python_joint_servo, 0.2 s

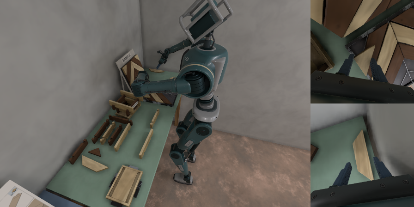R joints 77 75 -110 66 -70 30 -15, 500 -593 69, 49 -1 -87, -5 -100 -1, 60. L joints 75 6 -99 77 -101 67 30, 451 -70 64, 2 -17 -99, -69 -71 11, 45. Torso joints 455. Base. Camera 21 899 837, 26 -72 -64, -95 -32 -2
right.servo_j([1.349, 1.302, -1.924, 1.156, -1.219, 0.525, -0.257])
right.gripper.move(0.060)
left.servo_j([1.301, 0.098, -1.730, 1.346, -1.771, 1.166, 0.523])
left.gripper.move(0.045)
torso.move(0.455)
base.move(0.000, 0.000, 0.000)

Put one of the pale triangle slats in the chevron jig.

right.servo_j([1.349, 1.303, -1.924, 1.157, -1.218, 0.525, -0.258])
left.servo_j([1.286, 0.061, -1.720, 1.224, -1.751, 1.150, 0.432])
left.gripper.move(0.036)
